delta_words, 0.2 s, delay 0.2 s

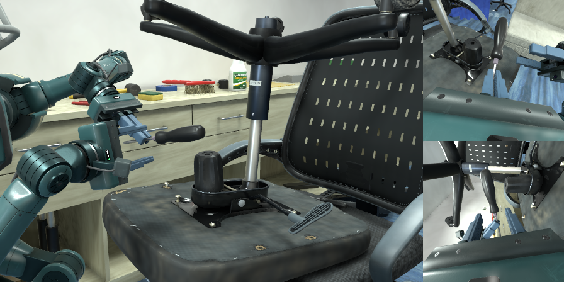R -132 178 758, 56 0 83, 19 97 -13, 50. L -148 185 858, 68 57 -45, -55 0 -83, 5. Camera 988, 0 22 98, 100 1 0

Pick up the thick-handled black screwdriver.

R right 9 away 14 L right 0 tipaway 0 close 5
